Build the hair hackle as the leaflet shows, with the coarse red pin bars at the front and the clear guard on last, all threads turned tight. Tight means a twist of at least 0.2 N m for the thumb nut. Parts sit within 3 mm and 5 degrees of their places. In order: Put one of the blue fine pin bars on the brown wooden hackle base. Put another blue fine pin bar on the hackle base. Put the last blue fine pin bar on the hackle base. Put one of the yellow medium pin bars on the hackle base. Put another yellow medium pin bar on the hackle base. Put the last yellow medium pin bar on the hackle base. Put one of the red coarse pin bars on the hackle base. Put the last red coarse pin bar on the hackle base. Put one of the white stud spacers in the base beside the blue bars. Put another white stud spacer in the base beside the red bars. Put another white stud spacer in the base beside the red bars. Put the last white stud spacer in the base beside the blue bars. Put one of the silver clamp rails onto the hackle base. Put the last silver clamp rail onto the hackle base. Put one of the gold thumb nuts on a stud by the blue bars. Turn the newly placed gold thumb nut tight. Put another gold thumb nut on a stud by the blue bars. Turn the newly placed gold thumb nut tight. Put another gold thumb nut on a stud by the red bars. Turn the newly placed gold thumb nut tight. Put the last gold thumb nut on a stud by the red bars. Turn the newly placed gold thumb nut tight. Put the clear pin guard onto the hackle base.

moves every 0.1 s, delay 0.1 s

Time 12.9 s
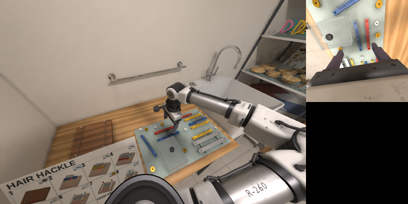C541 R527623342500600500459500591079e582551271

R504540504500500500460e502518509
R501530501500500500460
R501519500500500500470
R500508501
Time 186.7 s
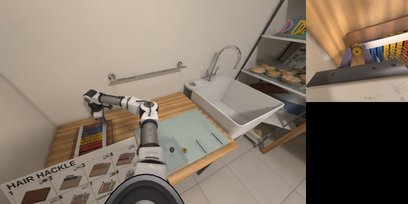C541 R412650368500600500539500408031e497590337

R500500500500439500500e501495500
R500500500500439500500
R500500500500439500500e499494501
R500500500501439500500
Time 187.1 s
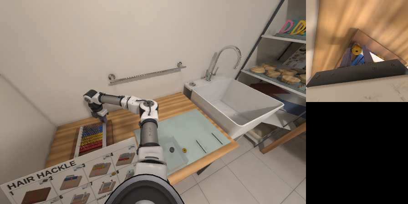C541 R412651368500600500595500468031e497589337

R500500500501439500500
R500500500500439500500e500497500
R500500500500439500500
R500500500500439500500e501496500
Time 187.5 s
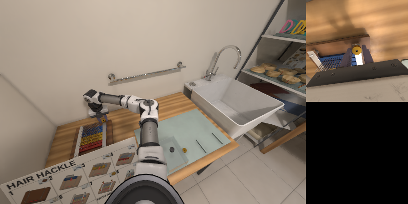C541 R412650368500600500587500550031e497587337

R500500500500438500500
R500500500500439500500e498495501
R500500500501439500500
R500500500501439500500e501496500
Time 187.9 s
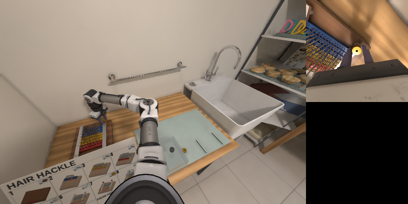C541 R412650368500600500520500598031e497586337

R500500500500439500500
R500500500500439500500e500496500
R500500500500439500500
R500499500501439500500
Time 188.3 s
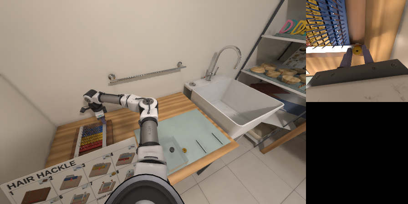C541 R412651368500600500440500580031e497585337

R500500500501439500500e501498500
R500500500500439500500
R500500500500439500500e500497500
R500500500500439500500
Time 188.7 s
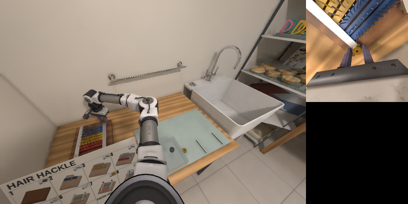C541 R412650368500600500400500508031e497584337

R500500500501438500500e501498500
R500500500500451500500
R500500500500474500500
hold
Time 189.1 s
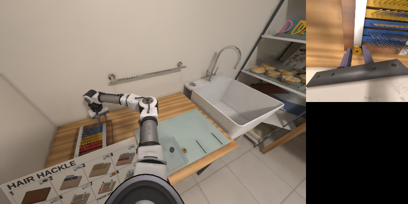C541 R412650368500600500425500434031e497584337

hold
hold
R500500500500500500469
hold
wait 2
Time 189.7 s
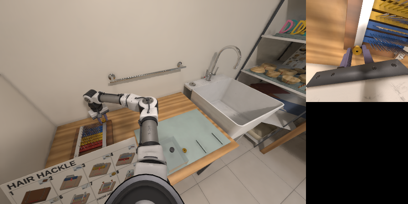C541 R412650368500600500429500429031e497584337

hold
hold
R500500500500513500500e501497500
R500500500500535500500
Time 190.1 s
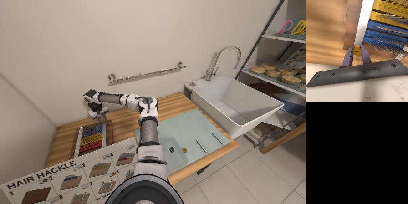C541 R412650368500600500429500430024e497584337

R500501500500553500500e500500500
R500501500500560500500
R500501500500561500500e500501500
R500501500499561500500
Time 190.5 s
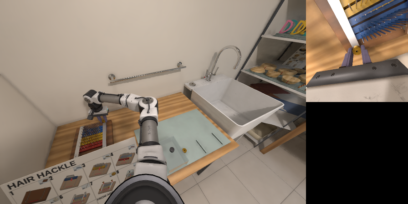C541 R412651368500600500400500494024e497584337

R500501500499561500500e500500500
R500501500499561500500
R500501500500561500500
R501501500500561500500e500503500
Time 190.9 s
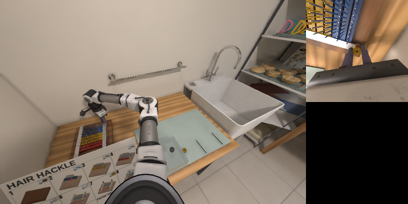C541 R412650368500600500429500570024e496584337

R501501500499562500500
R501501500499562500500e500501500
R501501500499561500500
R501501500499561500500e500502500
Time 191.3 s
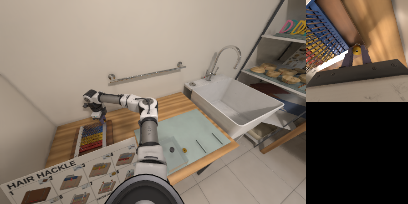C541 R412650368500600500506500600024e497585337

R501501500499561500500
R501501500499561500500e500502500
R501501500499561501500
R501501499499562501500
